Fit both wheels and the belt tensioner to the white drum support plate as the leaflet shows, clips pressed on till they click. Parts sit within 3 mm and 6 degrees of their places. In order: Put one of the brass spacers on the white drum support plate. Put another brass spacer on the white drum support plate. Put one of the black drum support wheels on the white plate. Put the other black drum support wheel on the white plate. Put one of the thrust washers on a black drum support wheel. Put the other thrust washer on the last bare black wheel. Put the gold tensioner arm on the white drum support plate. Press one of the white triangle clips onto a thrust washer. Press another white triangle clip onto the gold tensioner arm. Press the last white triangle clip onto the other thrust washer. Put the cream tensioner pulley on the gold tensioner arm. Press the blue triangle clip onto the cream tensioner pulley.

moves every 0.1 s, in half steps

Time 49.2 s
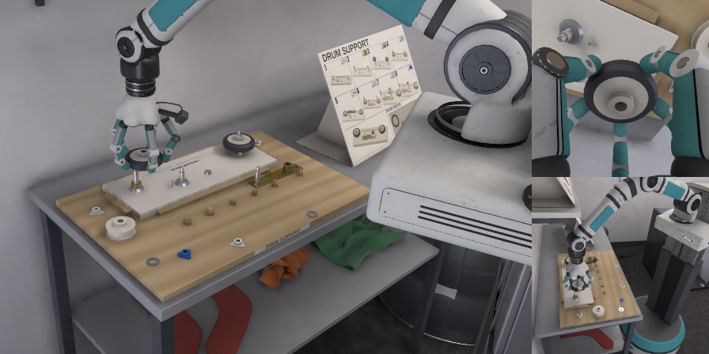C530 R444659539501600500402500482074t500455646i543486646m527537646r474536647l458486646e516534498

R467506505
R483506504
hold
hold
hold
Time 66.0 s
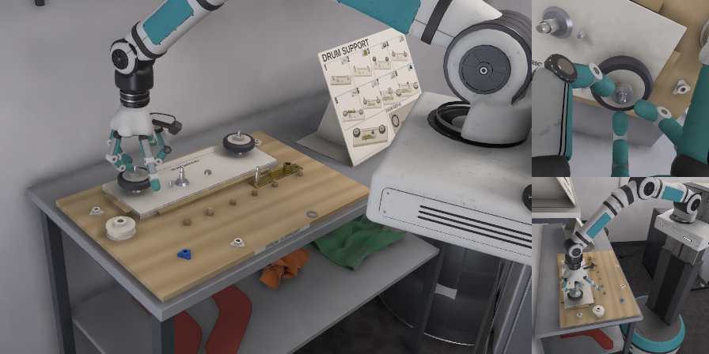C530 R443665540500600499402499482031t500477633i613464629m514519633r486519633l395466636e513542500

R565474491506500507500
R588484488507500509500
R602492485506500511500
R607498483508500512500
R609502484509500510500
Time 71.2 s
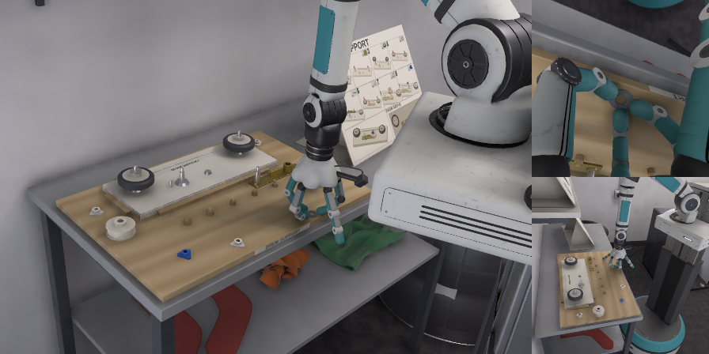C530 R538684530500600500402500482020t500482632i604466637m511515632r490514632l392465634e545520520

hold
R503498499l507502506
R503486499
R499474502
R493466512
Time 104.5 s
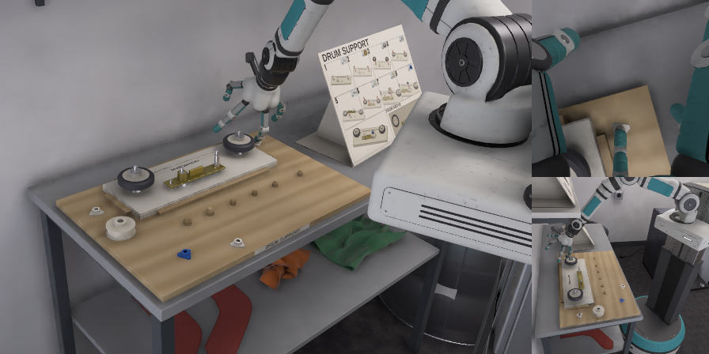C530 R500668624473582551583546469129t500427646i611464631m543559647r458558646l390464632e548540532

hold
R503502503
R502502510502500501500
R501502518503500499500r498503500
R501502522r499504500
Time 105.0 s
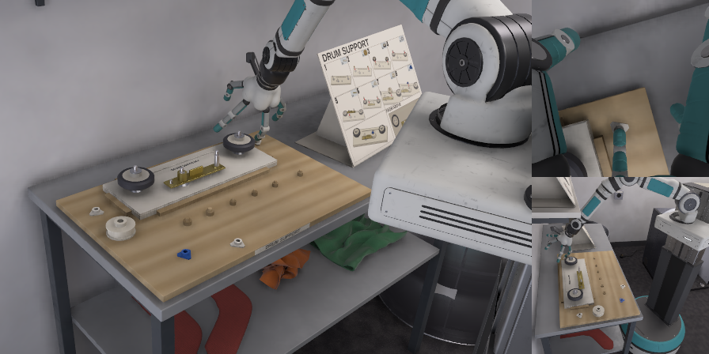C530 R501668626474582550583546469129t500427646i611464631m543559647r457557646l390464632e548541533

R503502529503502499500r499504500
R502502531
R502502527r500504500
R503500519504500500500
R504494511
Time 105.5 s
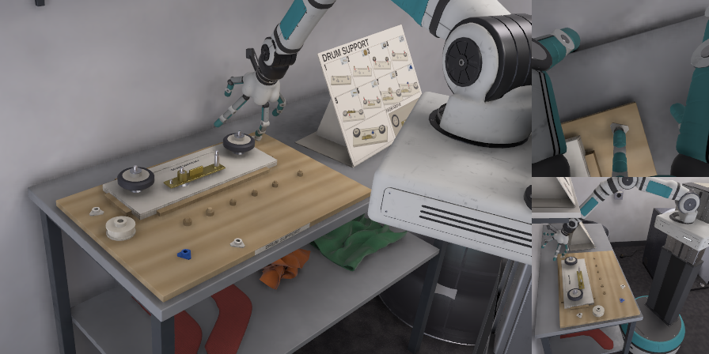C530 R501668633475583551583545468130t500427646i611464631m543559647r456559646l390464632e549546535

R503484503r501503500
R503472499503498499500
R502462496503494497500r501499500
R502462494506486492500r500498500
R505464493507478488500
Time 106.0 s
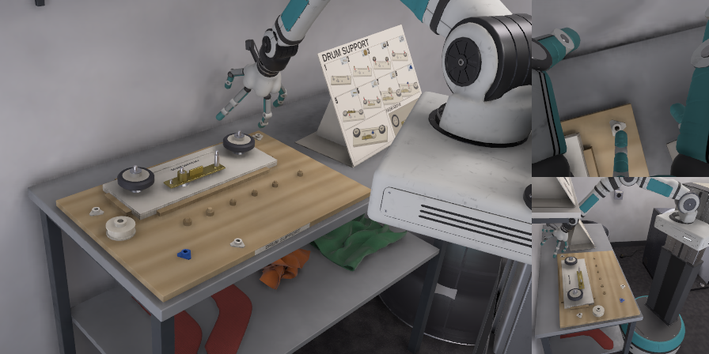C530 R501661633475582552586543473131t500427646i611464631m543559647r457561646l390464632e550541533

R504470491509474484500
R506474487510472482500r500499500
R506478485511470481500
R509480484510472482500
R510484482510472482500
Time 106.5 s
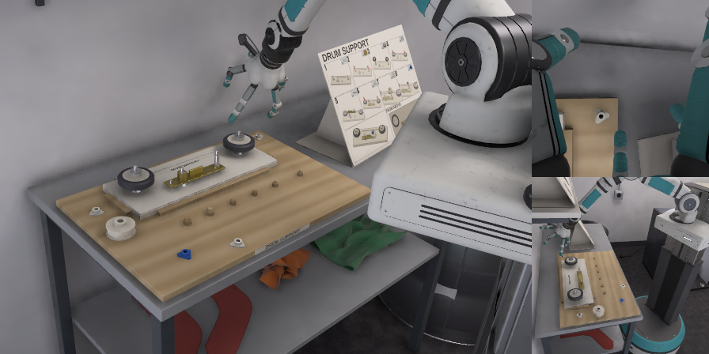C530 R502655630475581553596529501130t500427646i611464631m543559647r457560646l390464632e551533531

R510488482510470482500
R510490482512470481500
R510492482511472481500
R508494482510472482500
R508496482510472482500
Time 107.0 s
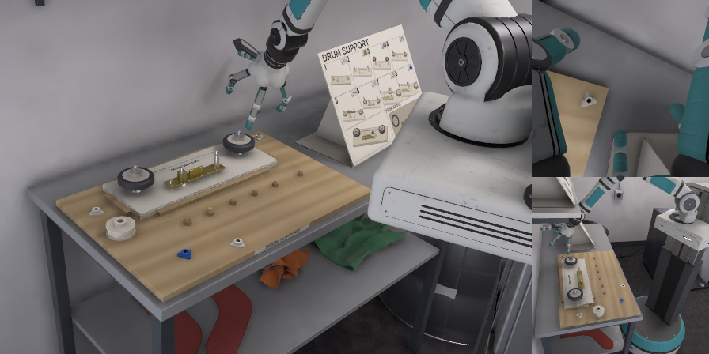C530 R504653626474580554595511529130t500427646i611464631m543559647r457560646l390464632e552529529

R511500481511470481500
R511502481511472481500
R510504482511472481500
R509506484512474481500
R506508485512476483500
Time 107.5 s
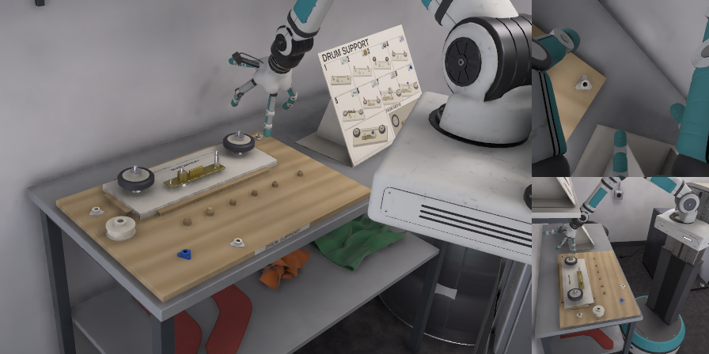C530 R507654622473579555584491554130t500427646i611464631m543559647r457560646l390464632e553527529

R506512487509480484500
R504512491507484488500
R502510494505490493500
R502504496502494496500
hold
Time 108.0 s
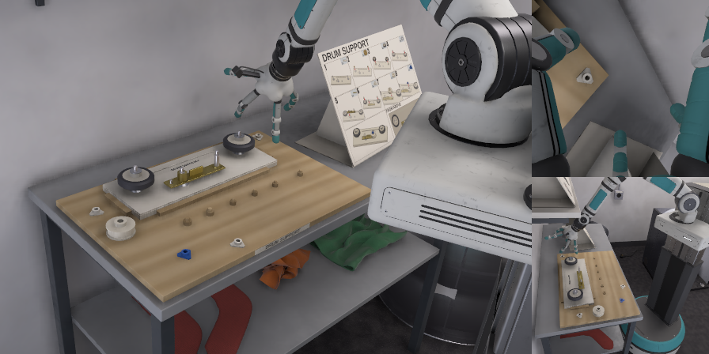C530 R507658620473579556574480564130t500427646i611464631m543559647r457560646l390464632e552528529

R503496497500500500500
hold
R501498498
R501500503502494496500
R501500509504488491500
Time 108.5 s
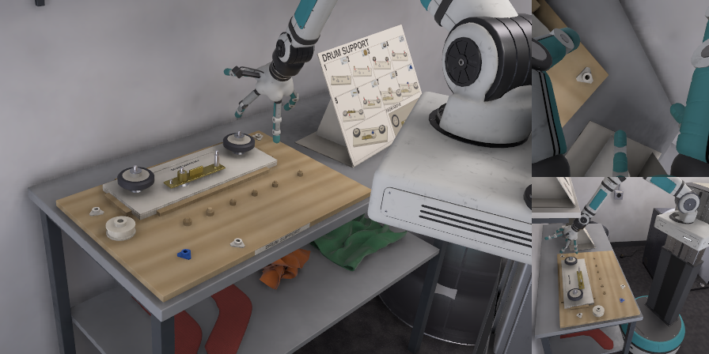C530 R508658621473579555573479565130t500427646i611464631m543559647r457560646l390464632e552528529

R501500513506480485500
R500502515506476481500
R501502518507474479500
R500502520509472480500
R500502520509472480500
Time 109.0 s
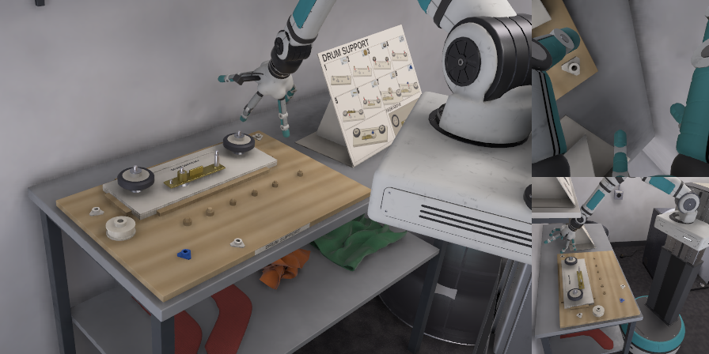C530 R507659626474580554552464577130t500427646i611464631m543559647r457560646l390464632e552532531

R501504518507472479500
R500502520507472479500
R500504520509472480500
R501506518509472480500
R501506518506472481500
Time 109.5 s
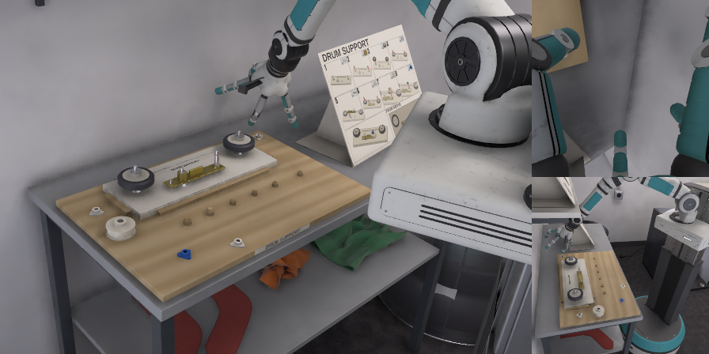C530 R507661631476581554522451584130t500427646i611464631m543559647r457560646l390464632e552537533

R501508518505474483500
R502508516504476485500
R502512510506480487500
R501516503504486491500
R501520498
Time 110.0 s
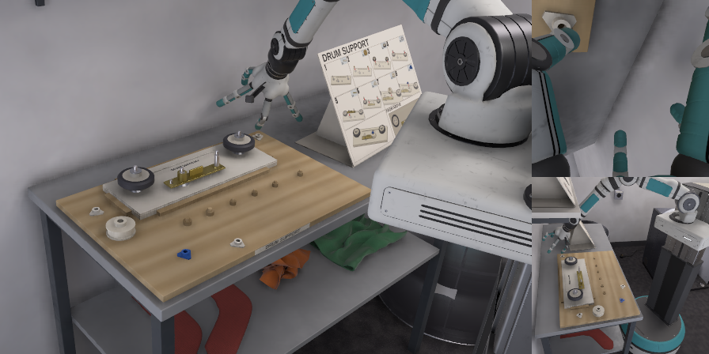C530 R507665635476582552497446584130t500427646i611464631m543559647r457560646l390464632e552542535

R501520498501498498500
R503516499
R503512499
R501504498
R503502499
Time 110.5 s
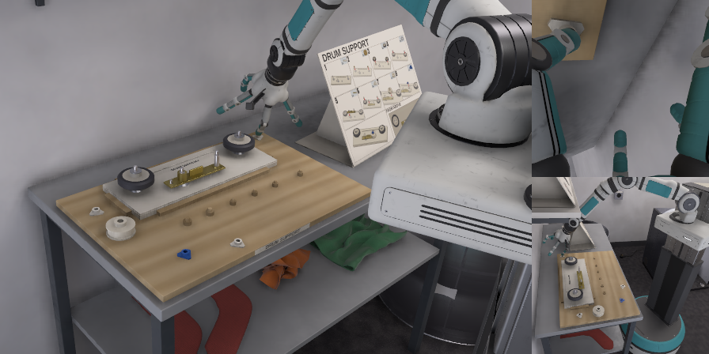C530 R507669635477582552496446584130t500428646i611464631m543559647r457560646l390464632e552546536

R506500501
R510500502
R514500504
R514496504503500499500t500498500
R510490502
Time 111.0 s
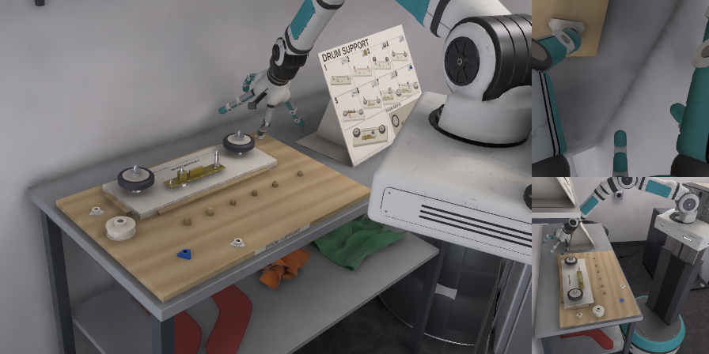C530 R509669636477582552496446584130t500428646i611464631m543559647r457560646l390464632e553546536

R504482500502502501500
R504482495500506504500
R505486489499512508500
R506488485497518512500t500501500
R505486483496522515500
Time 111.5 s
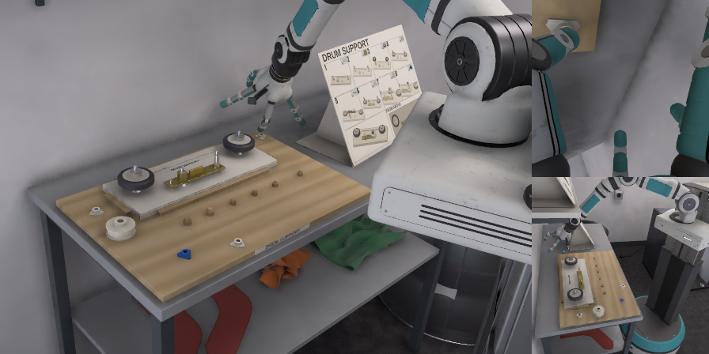C530 R510665635477581553506447584131t500427646i611464631m543559647r457560646l390464632e553542535

R507486479495526517500
R509484480494528519500
R509484480494528519500
R509486478494526519500
R507484479496526520500
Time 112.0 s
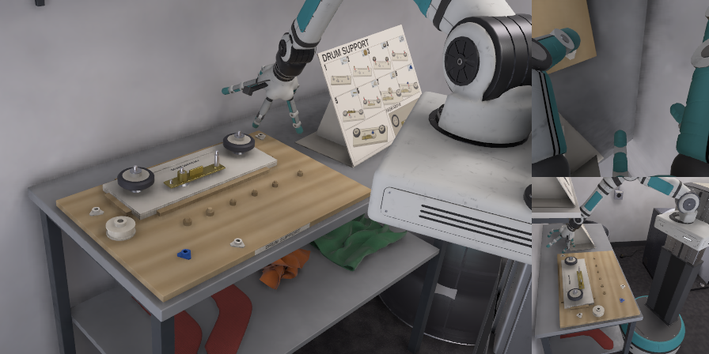C530 R512662630476580555536455582130t500427646i611464631m543559647r457560646l390464632e554535533

R507484479494528519500
R509486480494526519500
R509488480494526519500
R508486482495522517500
R506488485496518515500
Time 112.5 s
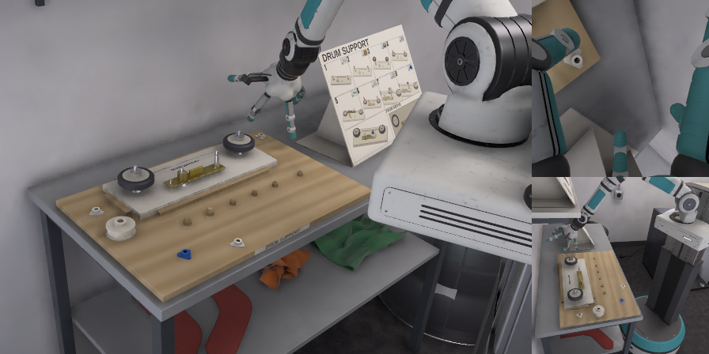C530 R513659625476579556562468572130t500427646i611464631m543559647r457560646l390464632e554530531

R505490489497514512500
R504494491499510508500
R503496493
hold
R501496498500500500500
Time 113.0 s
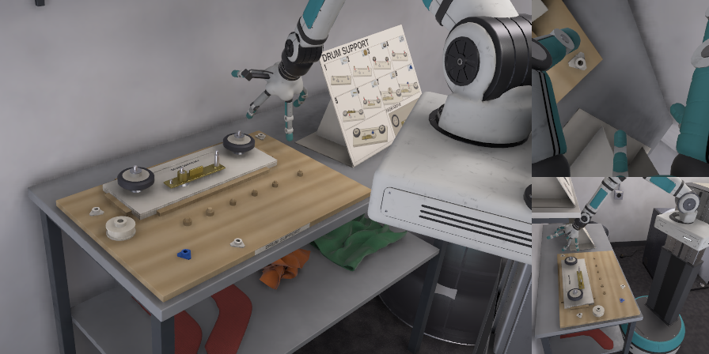C530 R514658623475579557569474567130t500427646i611464631m543559647r457560646l390464632e555528530

hold
R501498498
R499498502502494494500
R497500507502486490500
R494502513504478485500
R495504517506474481500
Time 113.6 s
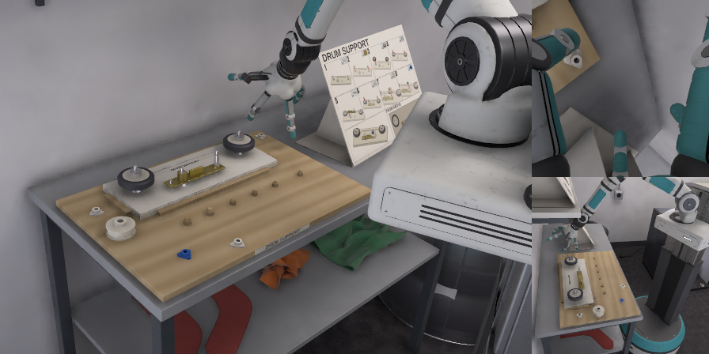C530 R513658626475579556558466574130t500427646i611464631m543559647r457560646l390464632e555530531

R494502519507472479500
R494502519507472479500
R495506517507472479500
R494504519507472479500
R492506518507470479500
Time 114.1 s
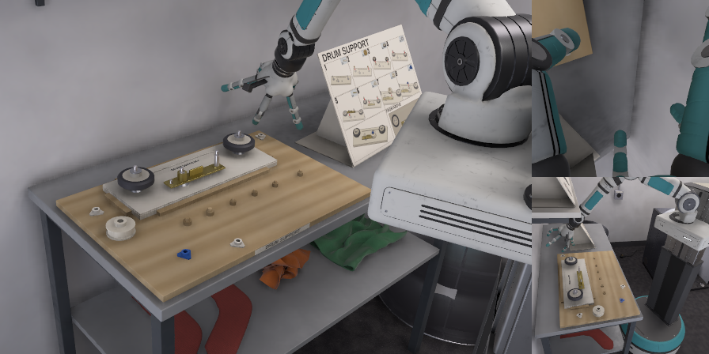C530 R511660632477581554528452583130t500427646i611464631m543559647r457560646l390464632e554535533

R492506518507470479500
R493508517506472481500
R496510515505474483500
R498512510504480486500
R499516506504486491500
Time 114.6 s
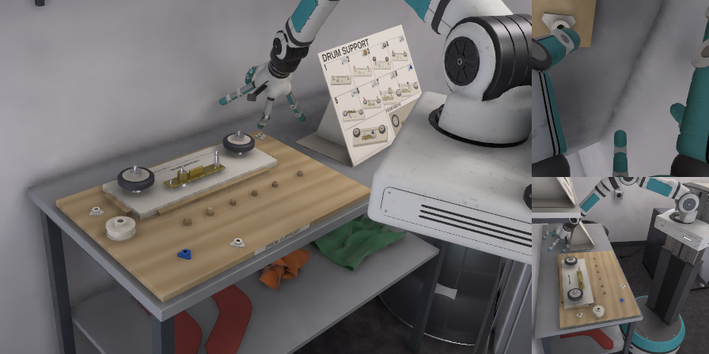C530 R509664636478582553500446584130t500427646i611464631m543559647r457560646l390464632e553541535

R499518502502492494500
R501522498
R501518498
R502514496
hold
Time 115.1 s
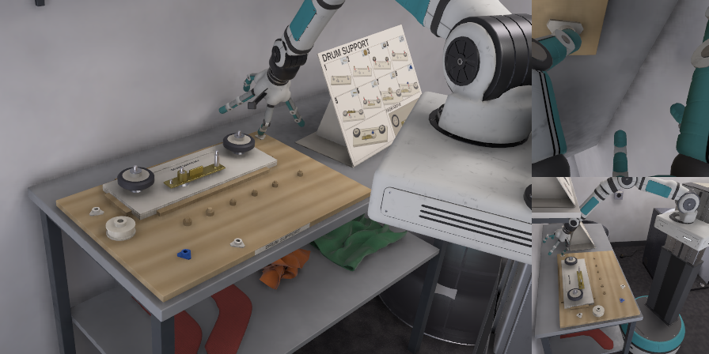C530 R509669636478582552497446584129t500429646i611464631m543559647r457560646l390464632e552546536

Rt500498500
R505502498
R512500497502500501500t500497500
R514498497t500496500
R514494497
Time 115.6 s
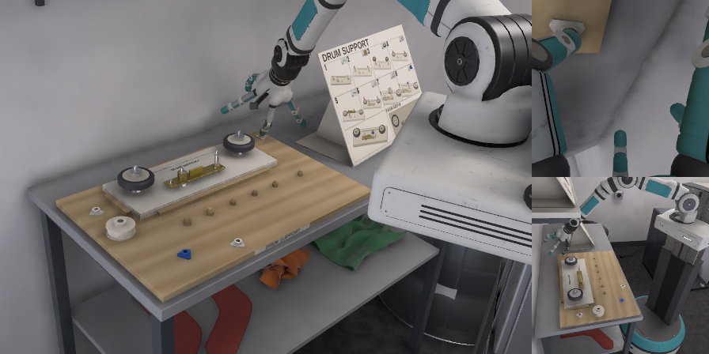C530 R510668636477582552498446584130t500428647i611464631m543559647r457560646l390464632e553545536

R510488498t500496500
R504484495501504503500
R504482491499512508500t500501500
R506484485497518512500
R508484482496524515500
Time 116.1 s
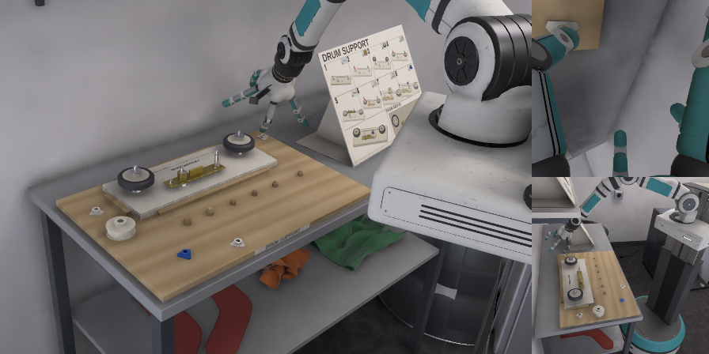C530 R512665634477581553510447584131t500426647i611464631m543559647r457560646l390464632e554541535

R508484477494528519500
R507482479495530522500
R508484477493530521500
R509484478493528521500
R509484478494528519500
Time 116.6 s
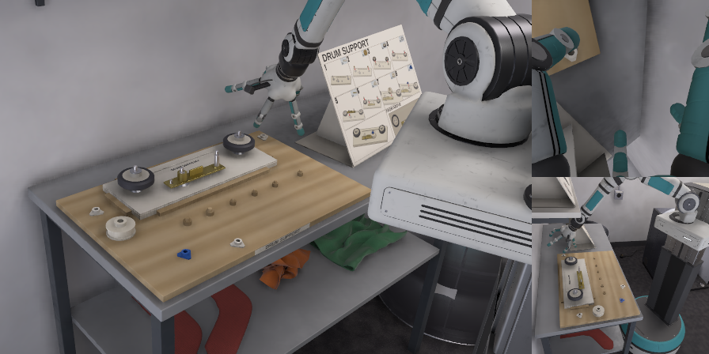C530 R514662628477580555542457580131t500426647i611464631m543559647r457560646l390464632e554534533

R508484477495528522500
R508484477495528522500
R509484480494526519500
R507488483495522517500
R506490487497516512500
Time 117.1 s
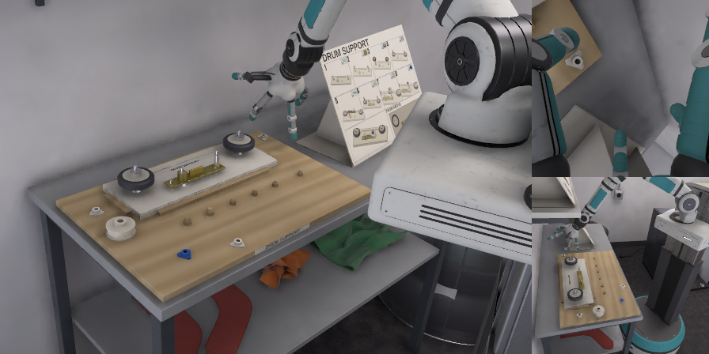C530 R515658624476579557566471569131t500426647i611464631m543559647r457560646l390464632e555529531

R505494489497510507500
R501494494498506504500
R502496496499502502500
hold
hold
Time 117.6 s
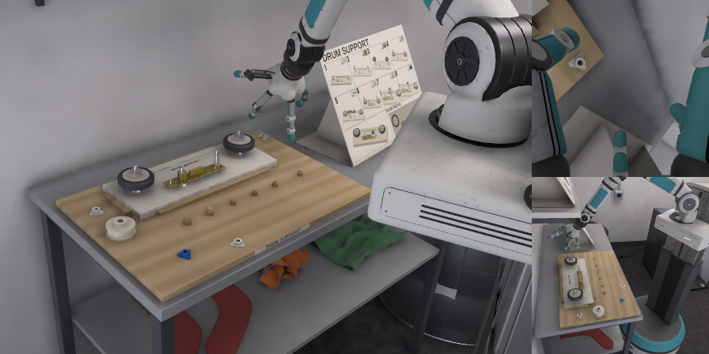C530 R515658623476579556570474567131t500426647i611464631m543559647r457560646l390464632e555527530

R501500498498500499500t500502500i502499498m499499500r502498500l498499498
R499502497496500498500t500505500m497496500r504495500
R499504497494500498500t500508500m495493500r505493500
R499504497494500498500t500510500m494491500r506491500
R499506497493500497500t500508500m493491500r507491500l498499498
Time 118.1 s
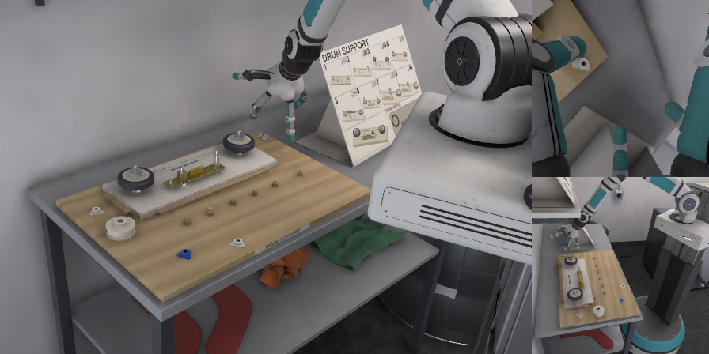C530 R515659623477582553569475568110t500436647i612464630m537551647r463551646l389464631e555528531

R499508497491500496500t500506500m493491500r507491500
R499510497491500496500t500505500m493491500r507491500
R499510497489500495500t500506500m493491500r507491500
R496510498489500495500t500507500m493491499r507490499
R496512498487500494500t500508500m493490495r507490495
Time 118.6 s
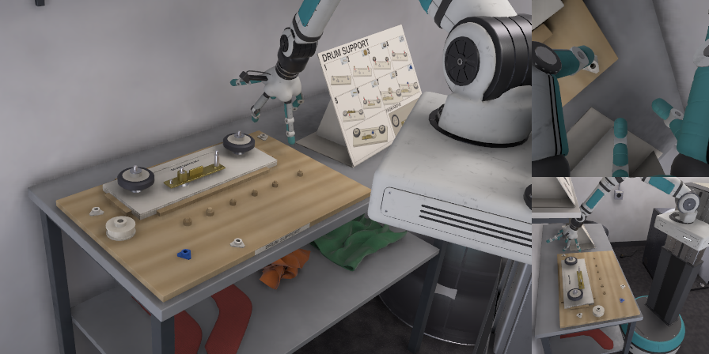C530 R514663623481588544568480570081t500446647i612464630m527537646r474537646l388463630e554532532

R497512497487500494500t500509500m493490491r506491492
R497512497489500495500t500510498m494491489r506492489
R499512497489500495500t500511494m495492491r506492491
R498512499487500494500t500511490m495492495r506492495
R496512498487500494500t500510489m496495498r503495498
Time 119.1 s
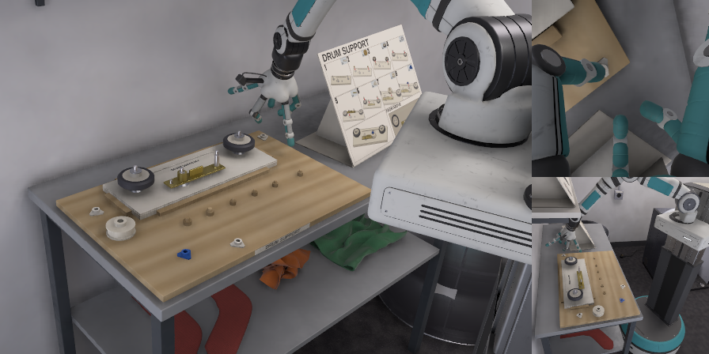C530 R513667622485593533567485573047t500463638i612464630m517523633r483523633l388463630e553537534

R497514497487500494500t500510492r502497499
R497512497489500495500t500509496m497497500r502497500
R497514497489500495500t500507499
R497514497487500494500t500497502m499498499r501499499
R498514499487500494500t500499499i499500501m497495497r504495497l501501501
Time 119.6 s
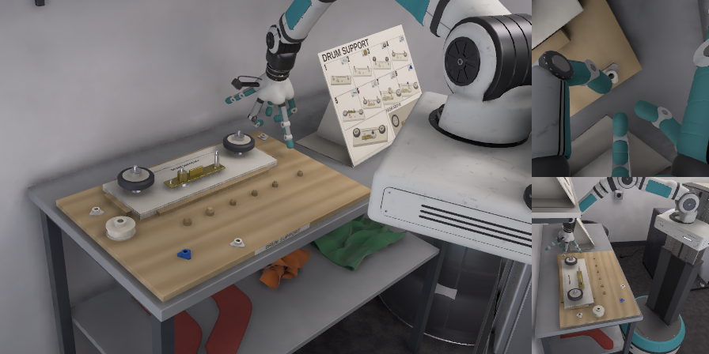C530 R512672622490597522566490574035t500471634i612464630m514519632r486520632l388464630e551545536

R498514499489500495500t500497499i501499499m500499500r500499500l499500499
R497514497489500495500t500502499m501501501r500500501
R497514497489500495500t500503500m501502501r499501501
R497514497489500495500t500506497i499501501m498497498r502497498l499500499
R496514498489500495500t500502500i500500499m500501500r500501500l498499498
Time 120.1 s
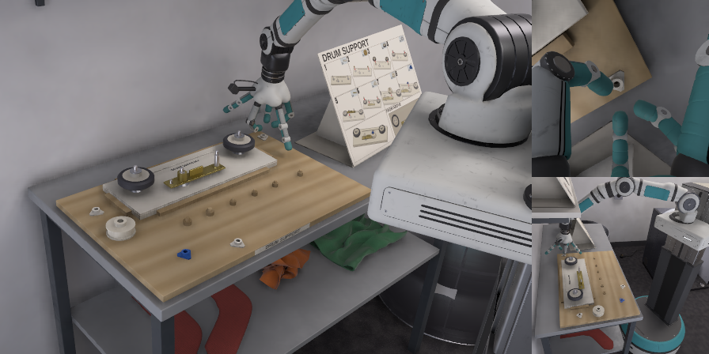C530 R512676621495599512566495575029t500475631i612464630m513518631r487517631l390464632e550556537

R498514499489500495500t500502501i501500499l497499497
R499514497491500496500m501502501
R499512497493500497500r499501501
R499510497493500497500
R499510497493500497500
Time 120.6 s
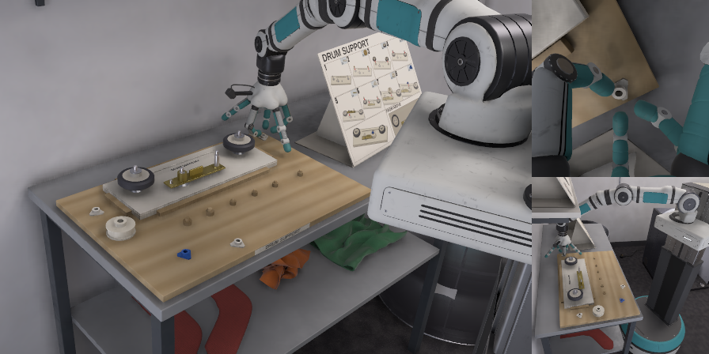C530 R511680621499600503566499575031t500476633i613463629m514519632r486519633l389464631e550568538

R499510497494500498500
R501510498496500498500
R502510496
R502510496
R501506498500500500500
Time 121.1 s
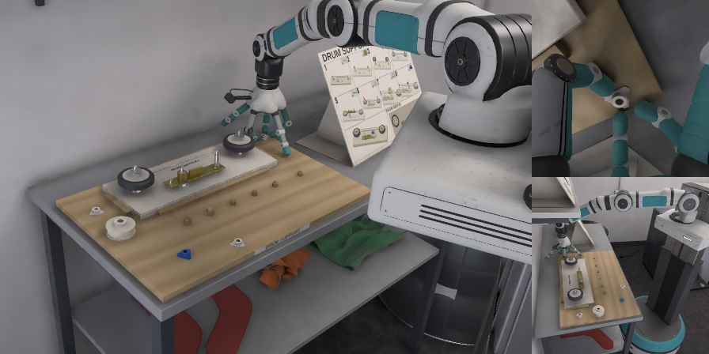C530 R511684621500600500566500575031t500476633i613463629m514519632r486519633l389464631e550577537

R501504498
hold
Rt500499500
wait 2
Rt500503500m498497500r502497500l498499498
Rt500505500m498496500r503496500
Rm497496500
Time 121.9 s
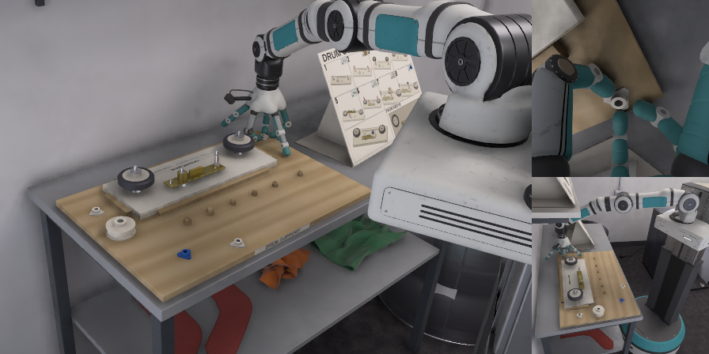C530 R511684621500600500566500575027t500479632i613463629m513517632r487518632l388464630e550579537

Rt500504500m497496500r503496500
Rt500504500m497496500r503496500
Rt500504500m497496500r503496500
Rt500499500m500500499r501500500
Rt500502498i498501502m499498498r502498498l501500501
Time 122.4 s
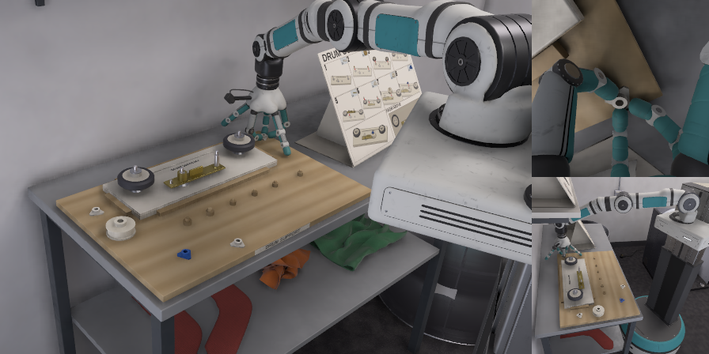C530 R511684622500600500566500575019t500482633i613463629m510514633r489514633l388463630e550579537

Rt500504496i494502505m497497496r503497496l504501503
Rt500505497i494502505m497496497r503496497l507502506
Ri494502505r503496497l506502505
Ri494502505l506502505
Ri494502505m496496497l506502505
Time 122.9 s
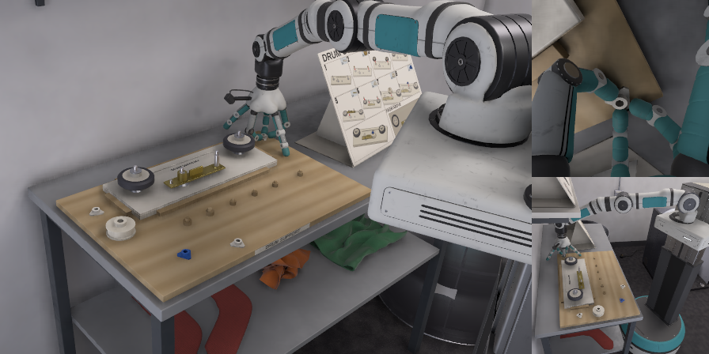C530 R511684621500600500566500575019t500483632i605466635m511514632r489515633l392465634e550579537

Ri494502504l506502505
Ri494502504
R502492496t500504497i493502504l507502505
R501478498i493502504l507502505
R496464494502504501500i493502504
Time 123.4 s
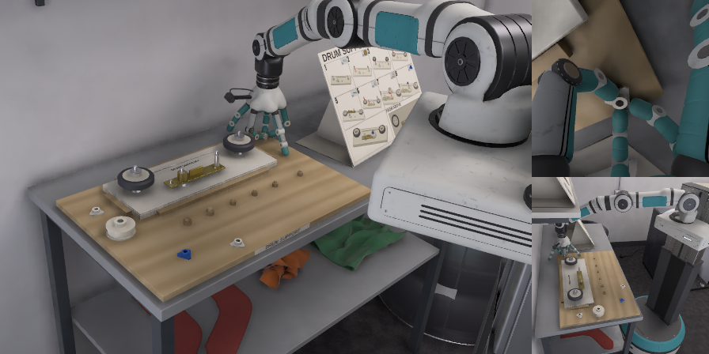C530 R511682621500600500566500575019t500483632i596469642m511514633r489515633l398467639e550577537

R492458483502510501500i494502503l505502503
R486454468500518500500
R478452451500528500500i497501501l504502503
R471454440500534500500l505501503
R468456434500534500500l503501502
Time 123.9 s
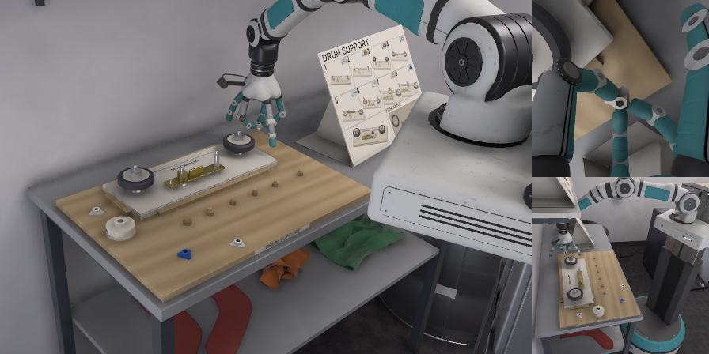C530 R506671612500600501580500561019t500483632i589471645m511514633r489515633l404469643e546554535

R468460434500534500500m496496496l501500500
R467462436500534500500
R471470440500532500500l501500500
R474480445497528501500l502501501
R481492459497522501500l503501501
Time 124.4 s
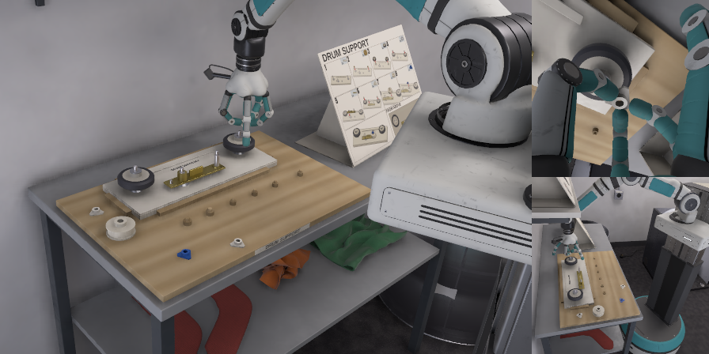C530 R498663596500600501594500534019t500483632i589471645m511514633r489515633l407470643e542537528

R487504470500516500500
R493508482500510500500l503501501
hold
hold
hold
R501500498502500501500t500508495i503499499m494493494r506493494l498499499
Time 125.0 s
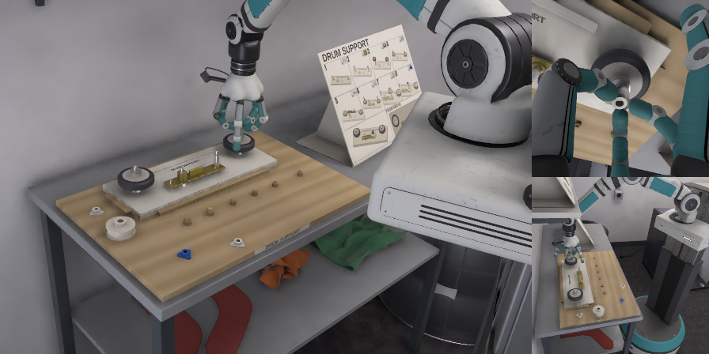C530 R495664591500600500596500526019t500483632i589471645m511514633r489515633l411471645e540536526

R501502498503502503500t500513490i504499498m491489489r509489490l497499499
R501504498505502504500t500514489i502499499m490488488r510488489l499500500
R502506501t500515488i499500500m489487488r510487488
R503508499l502501501
R501508498i498501501
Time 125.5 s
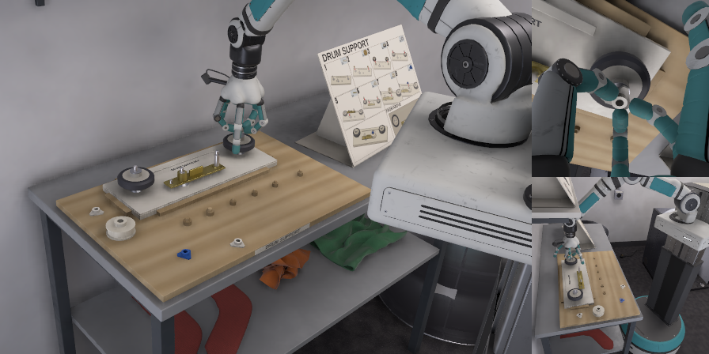C530 R495666592498600502597501525019t500483632i590471644m511514633r489514632l409471644e540536526

R501508498
R501510498
R501506498
hold
hold
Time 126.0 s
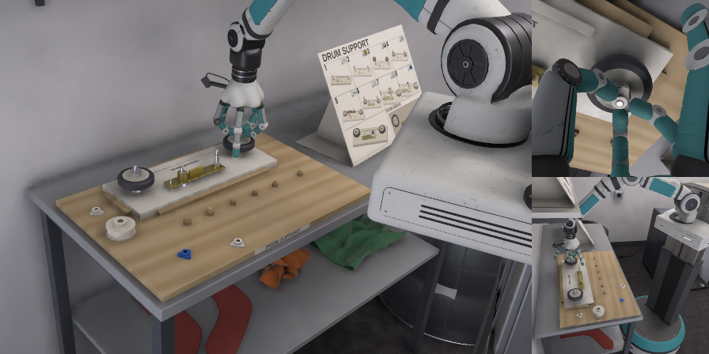C530 R495668592498600503597501525019t500483632i589471645m511514633r489514633l410471645e540538527

R501504498
R501510498
R501514498
R501516498
R503518499
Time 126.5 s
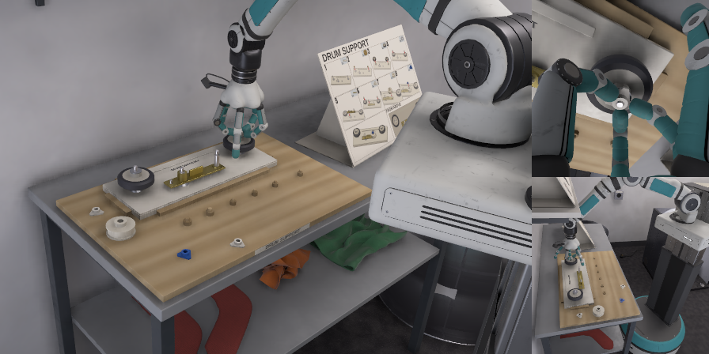C530 R495668592498600503597501525019t500483631i589471645m511514633r489515633l410471645e540539527

hold
hold
hold
R503508499m491488490r509488490l501500500
R503502499
